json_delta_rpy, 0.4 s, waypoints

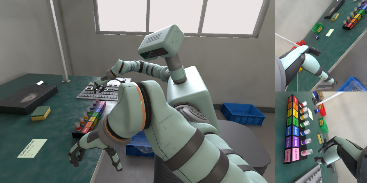R 605 -88 100, 41 -12 -90, 67 71 21, 9, tips 12 24 105, 13 54 105, 6 36 62. L 355 434 194, 0 0 -100, -100 0 0, 81, tips 13 10 103, 18 -89 104, 3 -90 105. Base. Camera 224 648 494, 17 -88 -44, -98 -19 1

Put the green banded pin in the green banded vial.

{"right": {"position": {"x": 1.3, "y": -55.8, "z": -11.4}, "rotation": {"roll": 19.1, "pitch": 17.2, "yaw": -9.6}, "thumb": {"thumb_x": 0.1, "thumb_y": 0.0, "thumb_z": 0.0}, "index": {"index_x": -0.3, "index_y": -0.5, "index_z": 0.0}, "middle": {"middle_x": 0.0, "middle_y": 0.1, "middle_z": 0.2}}, "left": {"position": {"x": -0.1, "y": 0.1, "z": 0.1}}}
